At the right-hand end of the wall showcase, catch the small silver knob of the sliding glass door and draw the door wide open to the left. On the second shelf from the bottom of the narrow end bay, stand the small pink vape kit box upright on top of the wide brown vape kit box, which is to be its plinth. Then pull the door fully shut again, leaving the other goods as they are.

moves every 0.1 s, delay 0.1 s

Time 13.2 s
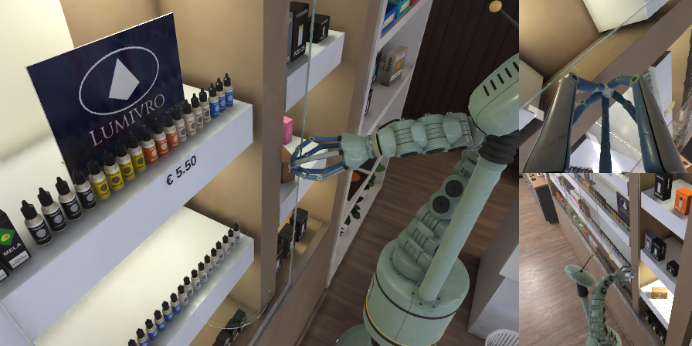C539 R521656449411542519477497403014t500488689i516495692m510513693r493509690l489496689e641632452

R473502449499488497500t500539479i440521456r534455460l551518466
R473502449499489497500i440521456m462448452r535455460l551518466e465496492
R473502448499490497500i440521457m462448451r535455460l550518467e464497489
R473502448499491497500i441522456m462447450r535455459l550518467
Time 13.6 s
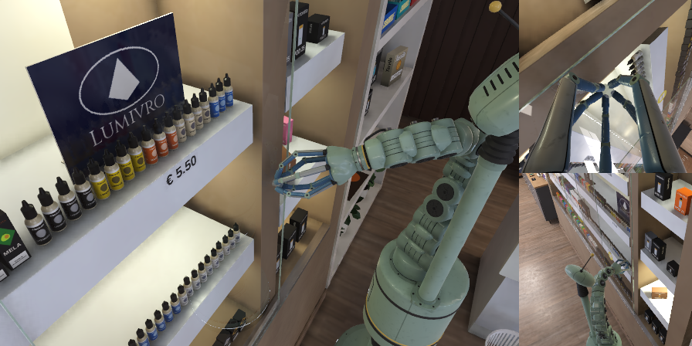C539 R510656431411544511487497401014t500489689i516495692m510514695r493509690l489497688e629631444

R473502448499491497500t500537480i441522456m461447449r535455459l550518467
R474502448499492497500i441522456m461447448r536455459l549518468
R474502449499492497500t500537481i441522456r536455459l549519468
R474503449t500536481i441523456m461446446r536456459l549519469
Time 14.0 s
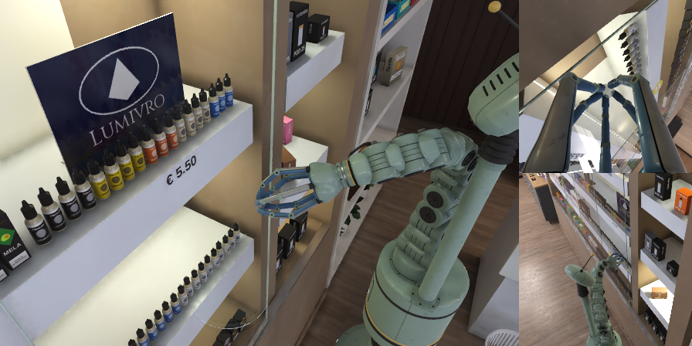C539 R498655412411545506492498400015t500489688i516495692m511514696r493509690l490497688e615631433

R474503448499493499500i441523457r536456459l549519469
R473503447499493500500t500536482i441523457r537456459l548519470
R473503447499494501500i441523456m460446445r537456459l548519470
R473504447499495502500t500535482i442523456m460445444r537456458l547519470
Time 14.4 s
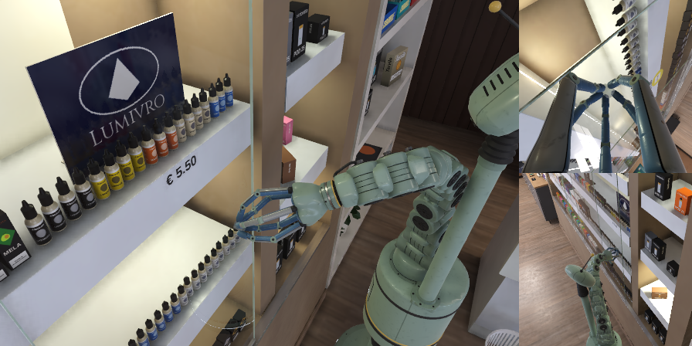C539 R487655394411544504494498400015t500489688i516495692m511515696r493509690l490497688e601634419

R474504448499497505500i442524456r537456458l547519470
R473505449499499508500t501534483i442524457m460445443r537456458l547519471
R473505448499500511500i442524457r538456458l546519471
R472506448500499514500i443524458r538456458l546519471
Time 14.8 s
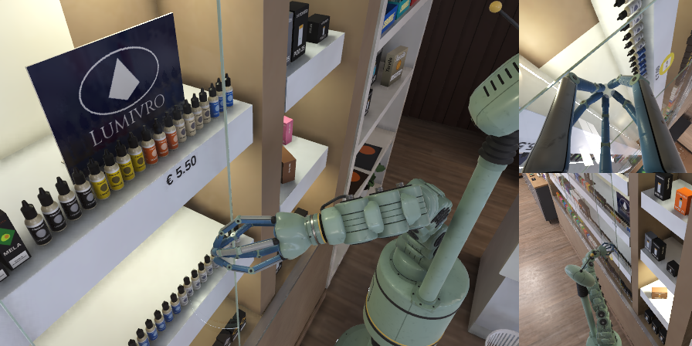C539 R475656375407536508491498400014t500489688i516495691m510514696r493509690l490497689e588645401

R472507449500498516500t501534484i443524459m460445443r538456458l546519471e477540467
R474507451500496516500i443524459r538455457l545519470
R477507456500494515500i444524460m460446443r539455456l545519470
R480506463500493514500t501533484i444524461r539454455l544519470
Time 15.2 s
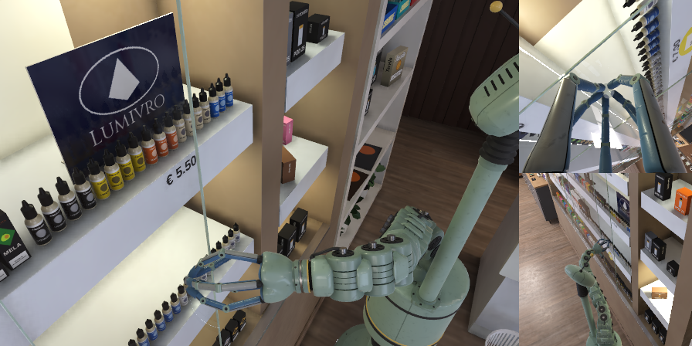C539 R465656357402515509490497401015t500489689i515495690m510514695r493510691l491497690e577662386

R484506469500493513500t501533484i445524462r540454454l544520470
R487505473500493511500t501532484i446524463r540454454l544520470
R489505477501494509500i447524464m460445443r540455456l544520470
R491504480500495508500t501532485i447524465r540454455l544520470
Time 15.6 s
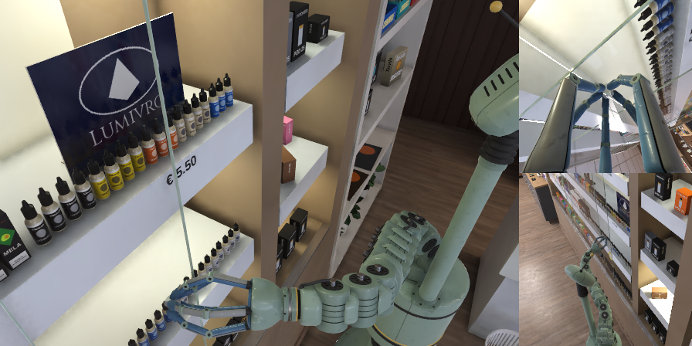C539 R458656347400499503497496400016t500489689i514495689m510514695r492511692l490497690e569676381

R494503485500495506500t501531485i447524465m459445441r540454454l544521469
Ri448524466m459445441r541454453l545521469
Ri448524466m459445441r541453453l544521469
Rt501530486i449524466m459445441r541453452l544522469
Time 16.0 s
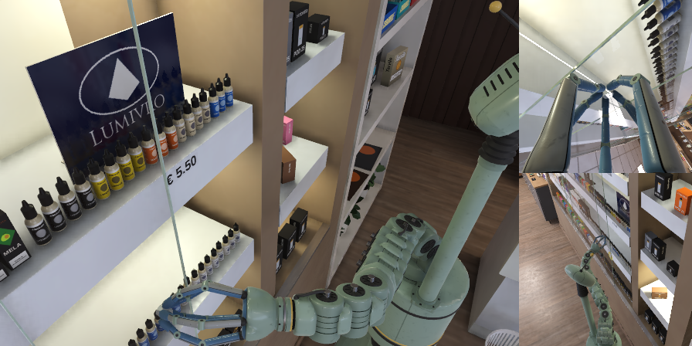C539 R456657343400494501500497400016t500490689i513496689m510514695r491512693l490497690e566682379

Ri449524466m459445440r541453451l544522469
Rt500523491i459517478m466455463r533461467l535516479
R501502495t500508497i485507494m486482490r513486491l512506494
R502502494t500499500i500500501m500501500r500501500l499500500
R503502494t500499500i501500501m501501500r499501500
R504501493500497501500t500498500i502499501m501501500l499500500
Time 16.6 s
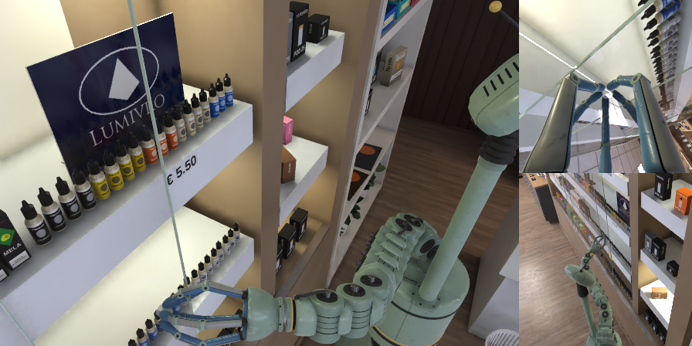C539 R456657343400494500500496400020t500487690i514495689m511515696r490514694l487496691e566682379

R509499492500495498500t500499499i502499499m501502499r500500499l500500499
R514497493500492495500t500496499i506498500m503504499r497504499l495498499
R517495497501492493500t500488500i512496501m507510498r493510499l489496499
R514497505502493490500t500480501i517494502m508511498r491512499l483494501
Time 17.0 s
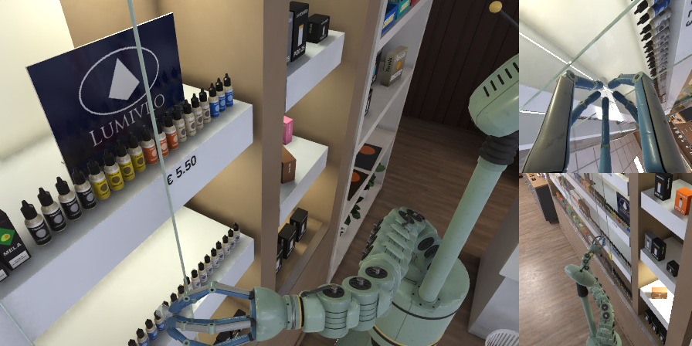C539 R461656340400497493507497400028t500482690i519494689m513518694r488517693l484495691e569678383

R514496509502494487500t500479502i519494502m509512498r490513499l482494501
R515494513502496486500t500482501i519494501m509512498r490513499l483495500
R514496514503497485500t500484500i519494500m509513499r490514499l484495500
R514496517503497485500t500484500i518494500m510514500r490514500l483495500
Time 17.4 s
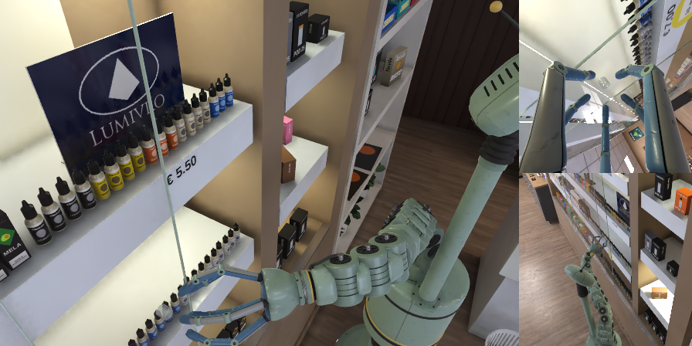C539 R467656344402514486514498401072t500456692i541487692m524533692r476533692l461487691e579661390

R516496524504498484500t500483500i518494500m510514500r490514500l483495500
R517498529505499482500t500490500i510497500
R518499534505500482500t500496500i504499500
R519500539504500484500i498501500
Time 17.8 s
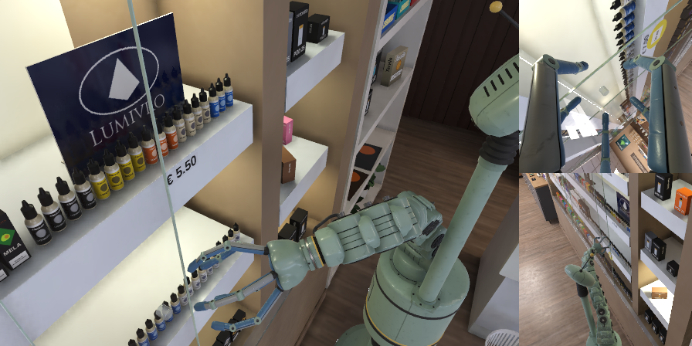C539 R474656354409537484517499401109t500438691i560480692m535549692r465548692l443482691e582650397

R521503543504500486500
R522503544504501488500
R521506542504502490500
R519506537503501492500
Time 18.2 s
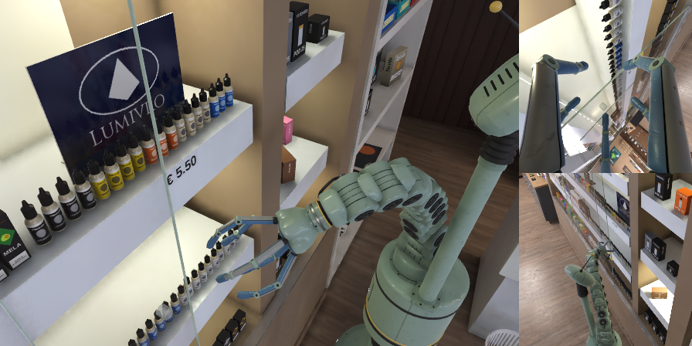C539 R483659372417553486517501401109t500439691i558481692m536549692r464549692l442481691e586641408

R518508536503501494500
R518507535503502495500
R520508534
R521509534502501497500e521491528
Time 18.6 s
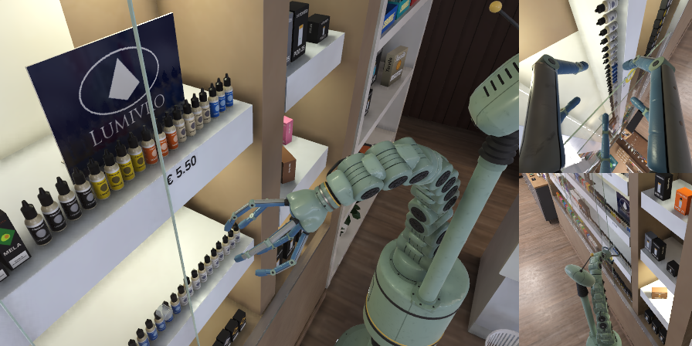C539 R492662387420559489516503401109t500439691i558481692m536549692r464549692l442481691e595634419

R522507536502501498500e523492530
R523509536502502497500
R525508537502503498500
R528509538502502499500
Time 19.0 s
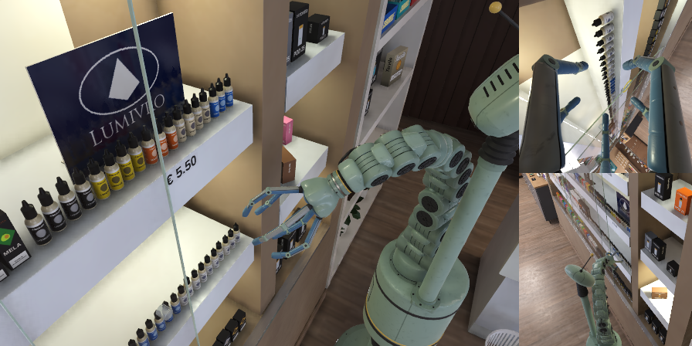C539 R502666402421561491515505401109t500439691i558481692m536549692r464549692l442481691e606631432

R531509539502502499500
R534508540502503499500
R536507539503504500500
R537507539503504500500
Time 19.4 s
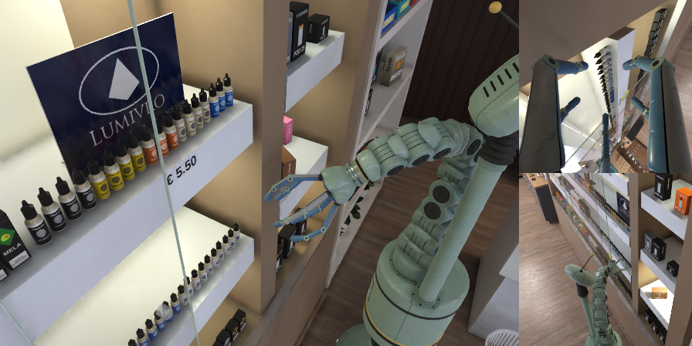C539 R515670418420560495511507401109t500439691i558481692m536549692r464549692l442481691e622630444

R538505539503504500500
R538502539503504500500
R539501539503505500500
R538498540503505500500
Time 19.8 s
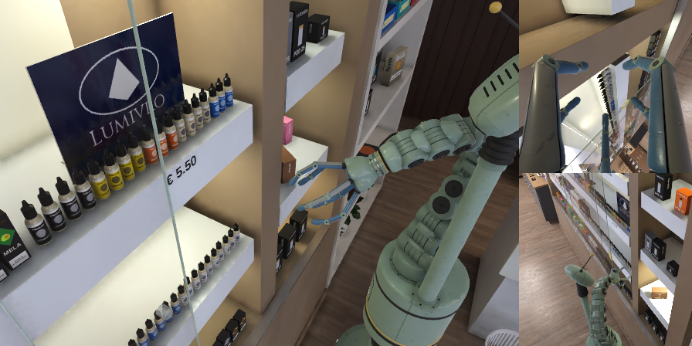C539 R531672435418558502506511401109t500439691i558481692m536549692r464549692l442481691e641633453

R537497541503506500500
R535494541503506500500
R532491542503506499500
R530490545503506499500e523507522
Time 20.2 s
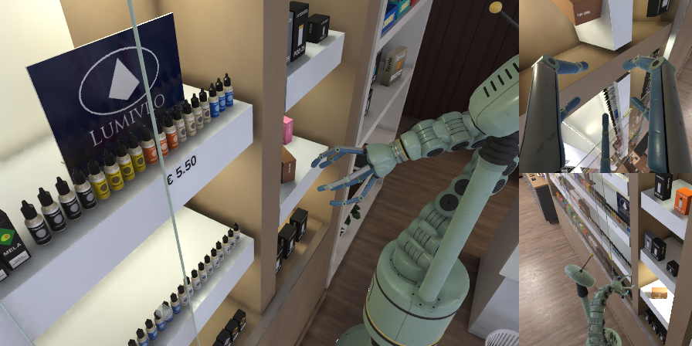C539 R547670452417555510498515401109t500439691i558481692m536549692r464549692l442481691e658638461

R527491546503507499500e520508521
R524491548504507500500e517508519
R519493549504508500500e513508518
R514494551503508500500
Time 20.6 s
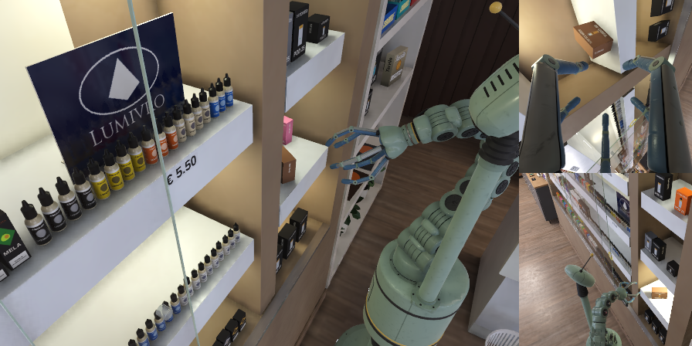C539 R558666473418555519490519402109t500439691i558481692m536549692r464549692l442481691e668642471

R509497549503508500500
R504499546503508501500
R499502541503508501500
R496504539503507501500
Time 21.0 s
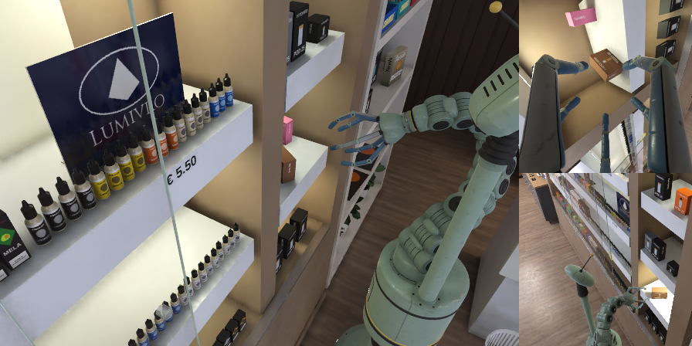C539 R562665493420552528481522404109t500439691i558481692m536549692r464549692l442481691e670647480

R493506538503507501500
R491508537502507502500
R487511539502508502500
R484513543502509502500
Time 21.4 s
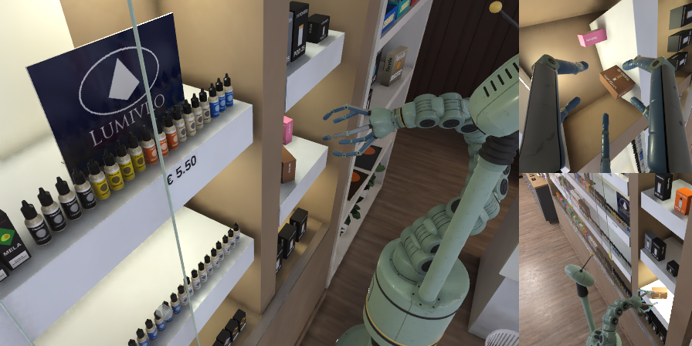C539 R559668509421549537472525407109t500439691i558481692m536549692r464549692l442481691e667653486

R479515545503510502500
R476515545503511503500e479500491
R473516543503511503500e477486480
R472516541503511503500e471482484
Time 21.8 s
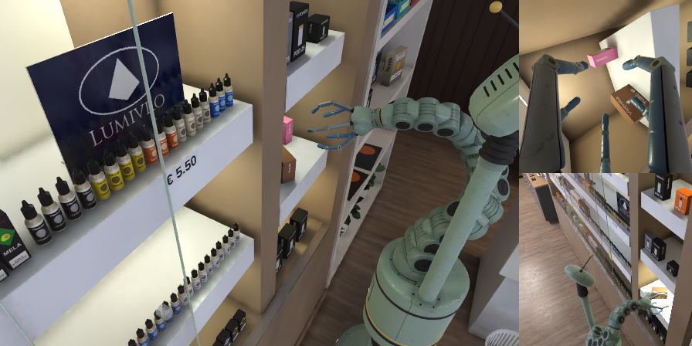C539 R551673528426546550458527413109t500439691i558481692m536549692r464549692l442481691e659656486

R473516537502510503500e468485490
R475513531502508503500e467487494
R480510524501507502500e470488495
R484507518501506502500e475491496
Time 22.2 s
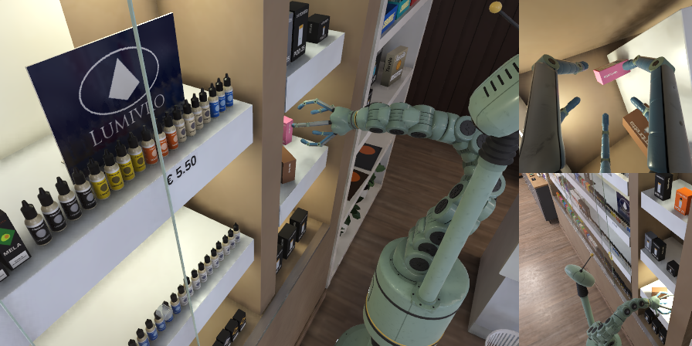C539 R540679542432542560447529420110t500439691i558481692m536549692r464549692l442481691e646649482

R490504511
hold
hold
hold
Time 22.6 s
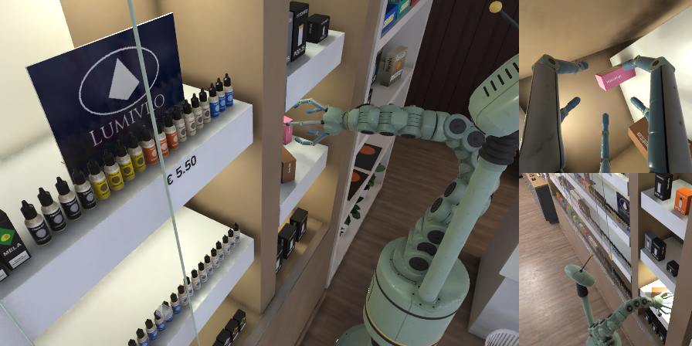C539 R537680546434541563443528423110t500439691i558481692m536549692r464549692l442481691e639646481

hold
R496507504
R491515508499501499500
R483520515498501498500
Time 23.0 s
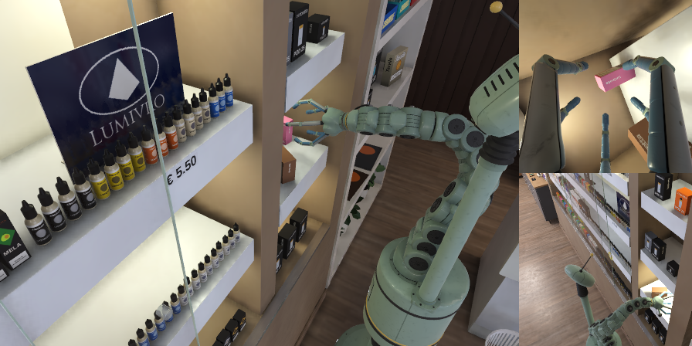C539 R536682547435541563443528423110t500439691i558481692m536549692r464549692l442481691e638646481

R478520520
R478516522501500501500
R480512519
R485506514502500502500
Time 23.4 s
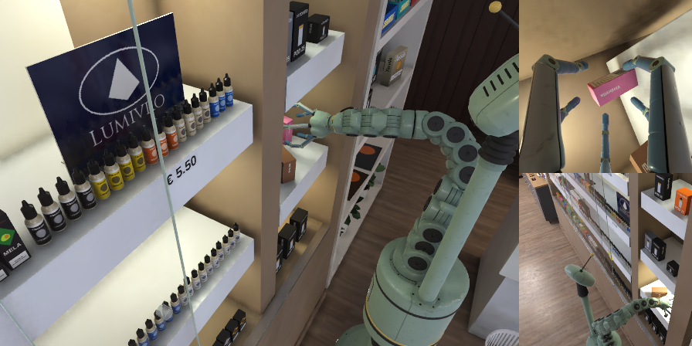C539 R527689555435542563443528423110t500439691i558481692m536549692r464549692l442481691e628647486

R489504510
R495501504
R499500502
hold
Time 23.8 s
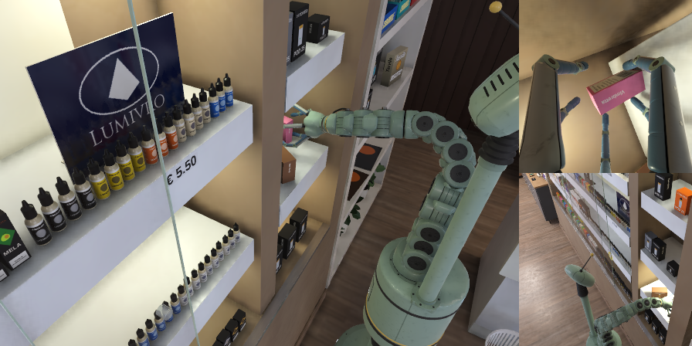C539 R524691559435541564442528423110t500439691i558481692m536549692r464549692l442481691e621647487

hold
hold
Rt500513500i489504500m493491500r507491500
Rt500512500r506492500
Rt500511500i489504499m493491499r505493500
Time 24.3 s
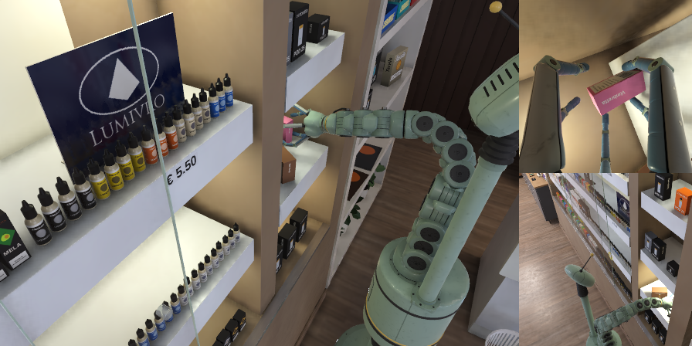C539 R524691559435541564442528423097t500446692i553483692m533545692r468545692l442481691e621647487

Rt500509501i491503500m494492500r504494501
Rt500508501i492503500m495493500r504494501
Rt500509500r504494500
Rt500510500r505493500
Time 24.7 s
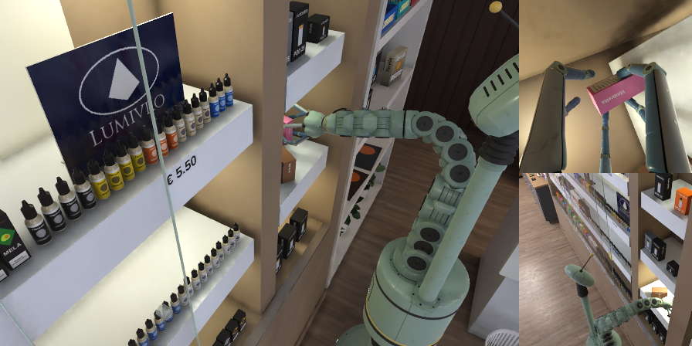C539 R524691559435541564442528423075t500458692i541487692m526535692r473537692l442481691e621647487

Rt500510500i497501500m498497500r505494500
Rt500509499i496501499m497496499r504494500
Rt500509499i495502499m496495499r504494500
Ri494502499m496495499r504494500
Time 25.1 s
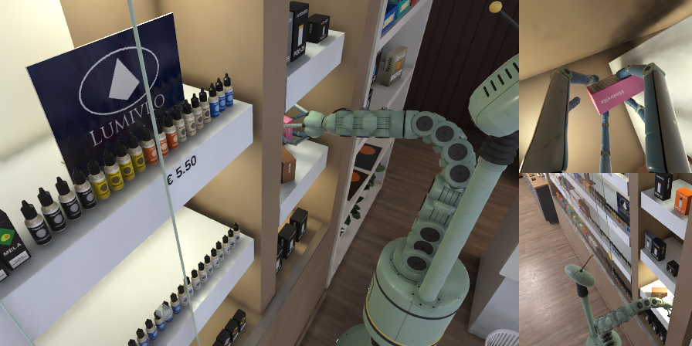C539 R524691559435541564442528423060t500470692i540487691m525534692r479530692l442481691e621647487

Rm496495499r504494500
Rr505494499
R501496499
R502489496
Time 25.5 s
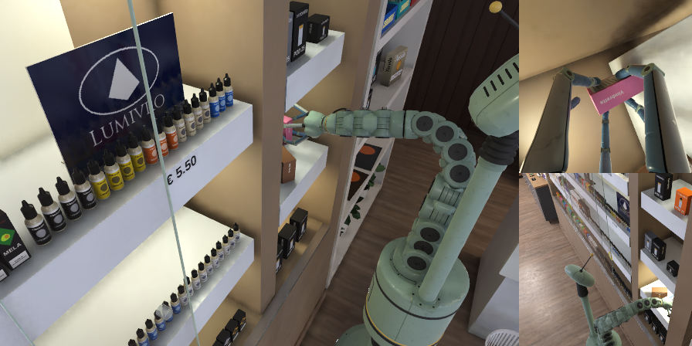C539 R524691559435541564442528423051t500474691i539487691m524534691r484523692l442481691e621647487

R503480491500501500500
R502473485500502500500e507494493
R501467477500503500500
R499467471500504500500
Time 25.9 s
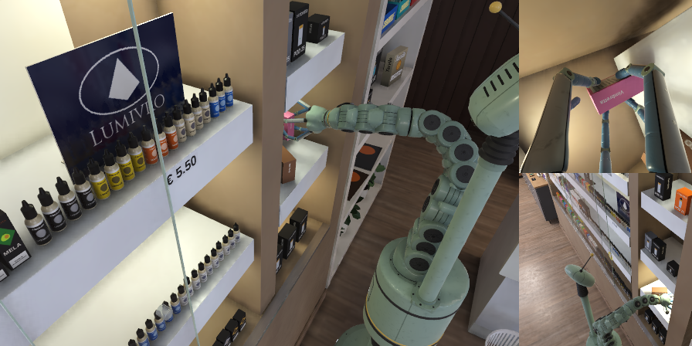C539 R525682554436541565441528424051t500474691i539487691m524534691r484522692l442481691e624645486

R496468465500505500500
R494470462500506500500
R492472460500506500500
R491477457501507500500
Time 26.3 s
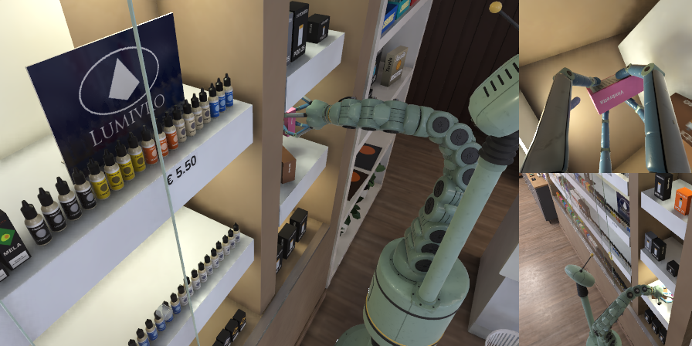C539 R524669540441541569436528428051t500474691i539487691m524534691r484522692l442481691e622639475

R490483455501507500500
R490488453501507500500
R490494456500507500500e478495464
R490501460500506500500e479499468
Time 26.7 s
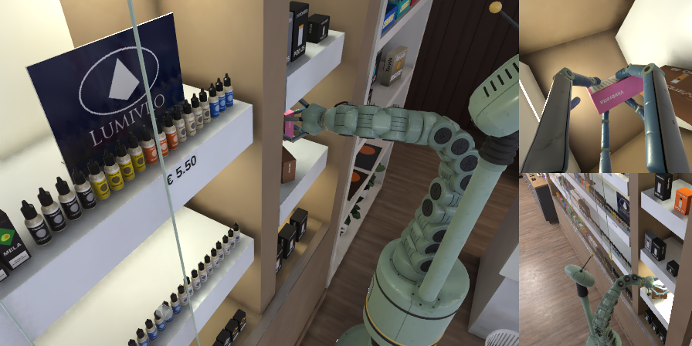C539 R520663522447541575430528435051t500474691i539487691m524534691r484522692l442481691e615634459

R491504468501505500500e483501473
R495505477501504500500
R496503486500502500500
R498502495
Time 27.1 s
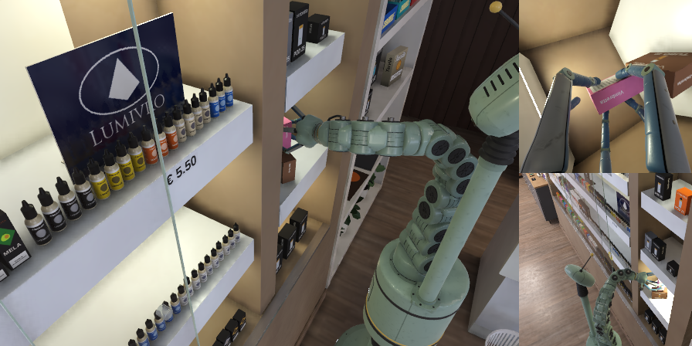C539 R518664510452540578425528440051t500474691i539487691m524534691r484522692l442481691e608633448

hold
hold
hold
R500505500
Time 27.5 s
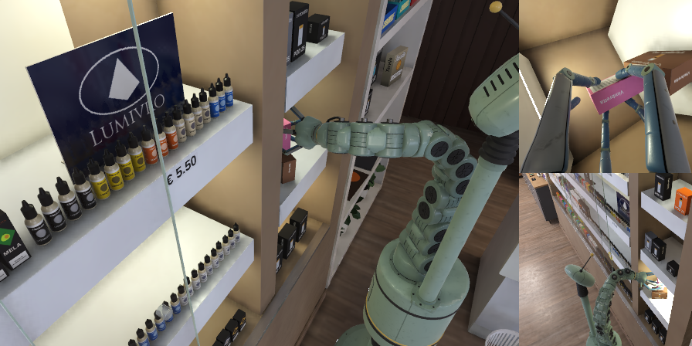C539 R517664509453541578425528440051t500474691i539487691m524534691r484522692l442481691e607634447

R500510500
R500511500
R500509500
hold
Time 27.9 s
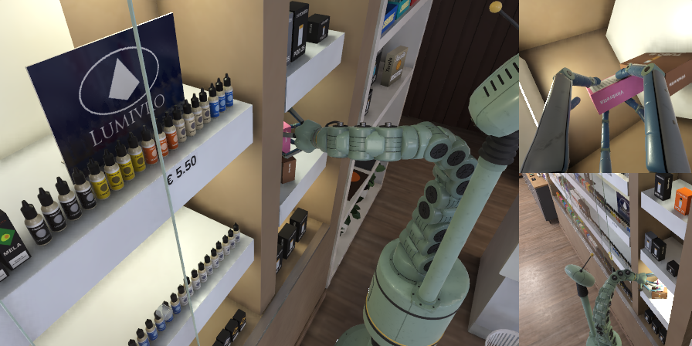C539 R517668509453540578425528440051t500474691i539487691m524534691r484522692l442481691e607634447

R500501500
hold
hold
Rt500492500i511496501m507509501r495506500
Rt500493500
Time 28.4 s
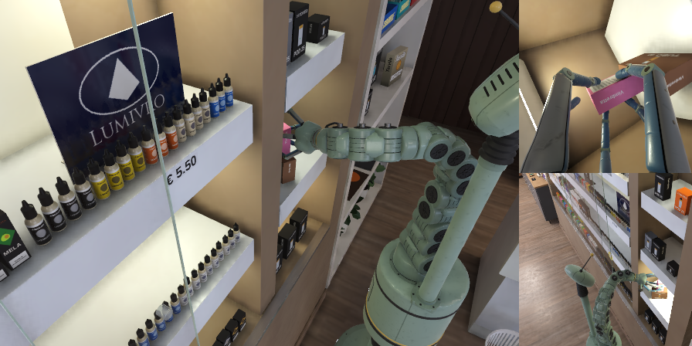C539 R517669509453541578425528440051t500474692i539487691m524533691r484522692l442481691e607635447

Rt500493500i511496501m507509501r495507501
Rt500491500i510497500m506509500r495507500
Rt500491500i509497499m505507499r495506500
Rt500491500i508497499m505507499r496506500
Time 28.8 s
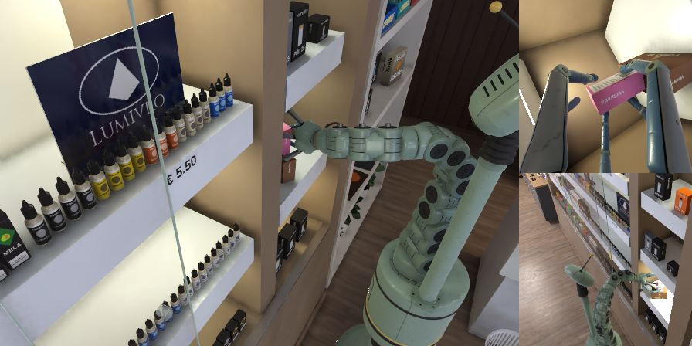C539 R517669509453541578425528440072t500465692i552483693m532544693r478530692l442481691e607635447

Rt500491500r496506500
Rr496505500
hold
hold
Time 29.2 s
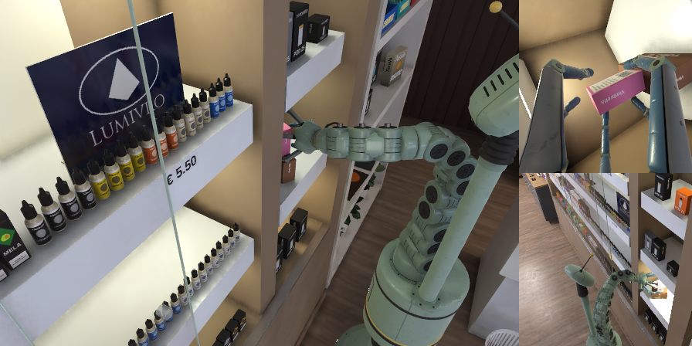C539 R517669509453541578425528440092t500452692i560481692m537551692r473537692l442481691e607635447

hold
R506497490t500506500i495502500m497496500r504495500l505502500
R514494479500499500500t500511500i490503500m493491500r507490500l511503500
R522489468499496500500t500512500i489504500m493490500r507490499l511504500
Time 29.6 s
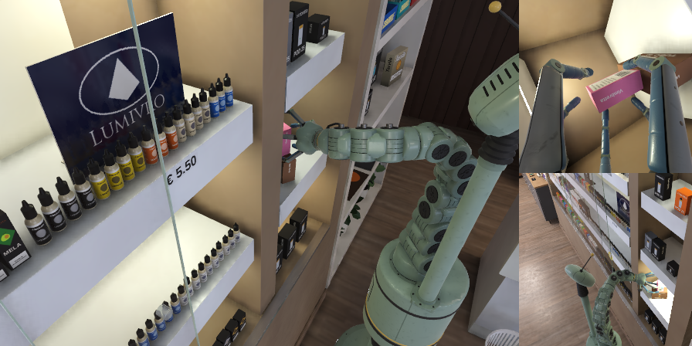C539 R519668507452541578425528440088t500455692i557481692m535549692r474536692l445482691e608634446

R528487463497492500500t500512500i489504500m493490500r508489499l511504500
R532486460496488499500t500511500i489504500m493490500r503495500l511504500
R531488461495485498500t500506500i489504500m493490500r503496500l511504500
R526491464494483498500t500504500i488504500m493490500r502497500l511504500
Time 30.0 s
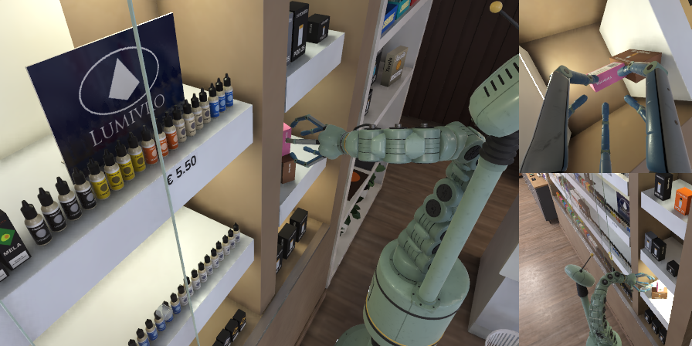C539 R530663490442543569435526429057t500471692i543486692m526536692r482525691l459487691e624633443

R520493466494482498500i488504500m493490500l511504500e536499528
R512496465495481498500i488504500m493491500l510503500e525501529
R505498464495481498500t500505498i495502498m497495498r505494498l505502498
R497502460495481498500t500500499i499500500m499499500r500499500l501500500
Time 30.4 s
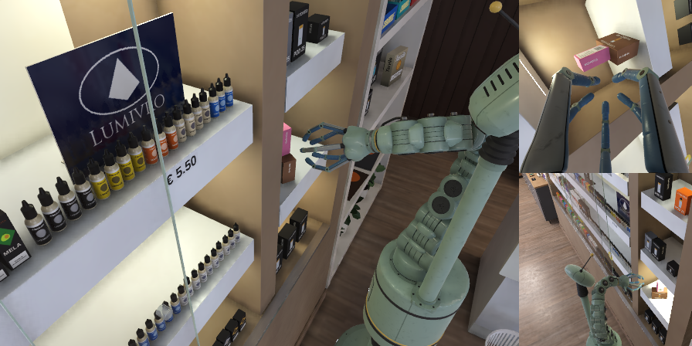C539 R536661474427548548456521413044t500473692i528491692m517524692r484523691l473491691e640632453

R490504457495482499500t500499500i499500500m499499500l501500500
R483506454495483500500i498501501
R479506452496484501500
R476506453497485502500
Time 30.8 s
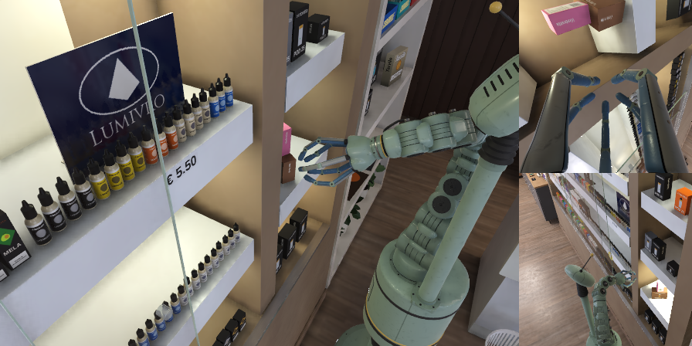C539 R530663454418551526479516403042t500473691i527491691m516522691r484522691l474492691e641633458

R475505452497486502500
R476504452497487502500
R477501451496488503500e480500491
R479499451496489504500e481500489
